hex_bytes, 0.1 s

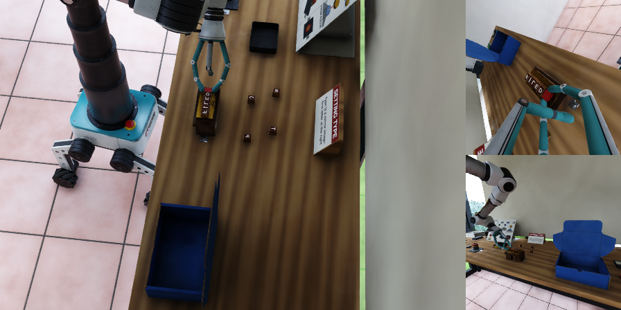R -51 1473 1045, -7 71 -71, 7 71 70, 47, tips 0 53 154, 16 9 200, -15 9 198. Base. Camera 1568, 1 87 49, 100 -2 0

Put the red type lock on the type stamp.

7FB7FB7FD800800800D11800800800800800800800800800800800800
